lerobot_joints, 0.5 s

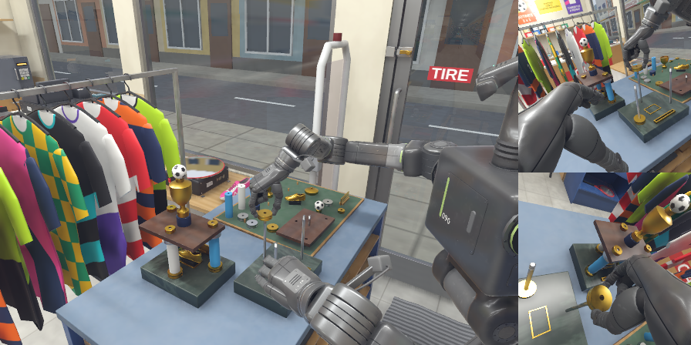R joints 81 39 -62 105 59 -89 48, 520 -141 1119, 0 0 -100, 98 17 0, 21, tips 15 22 124, 15 71 126, 6 45 63, -10 43 56, -22 42 51. L joints 53 51 -31 97 109 -67 -12, 475 174 1138, -10 -56 -82, -64 67 -38, 96, tips 15 12 123, 21 -106 124, 4 -106 125, -13 -107 122, -28 -104 102. Torso joints 353. Base. Camera 563 691 1606, -3 -91 -40, -100 3 0
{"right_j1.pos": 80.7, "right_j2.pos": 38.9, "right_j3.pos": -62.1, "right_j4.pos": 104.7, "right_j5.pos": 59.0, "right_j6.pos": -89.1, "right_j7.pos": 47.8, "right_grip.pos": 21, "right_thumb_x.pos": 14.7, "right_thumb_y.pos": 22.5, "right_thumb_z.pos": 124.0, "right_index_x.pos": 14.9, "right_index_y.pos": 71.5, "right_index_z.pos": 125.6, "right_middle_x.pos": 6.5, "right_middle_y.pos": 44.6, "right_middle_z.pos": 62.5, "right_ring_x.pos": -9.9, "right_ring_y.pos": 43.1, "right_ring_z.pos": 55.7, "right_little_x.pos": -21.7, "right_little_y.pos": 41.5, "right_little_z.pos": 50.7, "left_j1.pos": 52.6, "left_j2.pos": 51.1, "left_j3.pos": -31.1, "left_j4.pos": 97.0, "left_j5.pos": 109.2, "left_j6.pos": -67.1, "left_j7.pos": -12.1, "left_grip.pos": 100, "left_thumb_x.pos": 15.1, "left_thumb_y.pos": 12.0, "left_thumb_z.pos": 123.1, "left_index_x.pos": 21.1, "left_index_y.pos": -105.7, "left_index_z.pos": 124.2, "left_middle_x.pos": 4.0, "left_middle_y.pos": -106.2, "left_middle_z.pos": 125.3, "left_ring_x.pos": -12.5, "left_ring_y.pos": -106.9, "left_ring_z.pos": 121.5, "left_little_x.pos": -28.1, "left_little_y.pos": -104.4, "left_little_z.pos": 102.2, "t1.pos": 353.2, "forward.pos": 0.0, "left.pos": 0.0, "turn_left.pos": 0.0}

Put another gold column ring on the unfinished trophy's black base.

{"right_j1.pos": 78.9, "right_j2.pos": 39.6, "right_j3.pos": -62.4, "right_j4.pos": 105.7, "right_j5.pos": 57.8, "right_j6.pos": -87.6, "right_j7.pos": 48.4, "right_grip.pos": 6, "right_thumb_x.pos": 15.7, "right_thumb_y.pos": 35.1, "right_thumb_z.pos": 121.2, "right_index_x.pos": 16.5, "right_index_y.pos": 58.6, "right_index_z.pos": 123.0, "right_middle_x.pos": 6.5, "right_middle_y.pos": 44.6, "right_middle_z.pos": 62.4, "right_ring_x.pos": -10.2, "right_ring_y.pos": 42.5, "right_ring_z.pos": 56.0, "right_little_x.pos": -21.3, "right_little_y.pos": 41.5, "right_little_z.pos": 50.7, "left_j1.pos": 52.6, "left_j2.pos": 51.1, "left_j3.pos": -31.1, "left_j4.pos": 97.0, "left_j5.pos": 109.2, "left_j6.pos": -67.1, "left_j7.pos": -12.1, "left_grip.pos": 100, "left_thumb_x.pos": 15.1, "left_thumb_y.pos": 12.0, "left_thumb_z.pos": 123.1, "left_index_x.pos": 21.1, "left_index_y.pos": -105.7, "left_index_z.pos": 124.2, "left_middle_x.pos": 4.0, "left_middle_y.pos": -106.2, "left_middle_z.pos": 125.3, "left_ring_x.pos": -12.5, "left_ring_y.pos": -106.9, "left_ring_z.pos": 121.5, "left_little_x.pos": -28.1, "left_little_y.pos": -104.4, "left_little_z.pos": 102.2, "t1.pos": 353.2, "forward.pos": 0.0, "left.pos": -0.1, "turn_left.pos": 0.0}
